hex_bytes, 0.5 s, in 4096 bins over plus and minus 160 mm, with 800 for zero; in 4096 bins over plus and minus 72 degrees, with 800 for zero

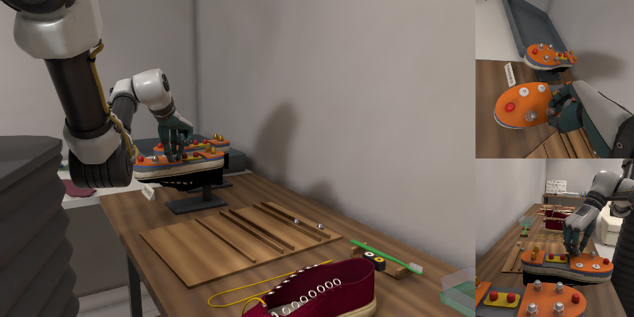R -181 249 1060, 0 100 0, 35 0 94, 14, tips 13 31 124, 24 61 126, 6 60 126, -10 40 65, -21 39 59. Base. Camera 418, 0 24 97, 100 1 0

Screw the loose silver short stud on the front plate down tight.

7FA8037F88067FF963FFF83B9C271E7D76F77957F272B78A8018007C78067FF7C7800800800
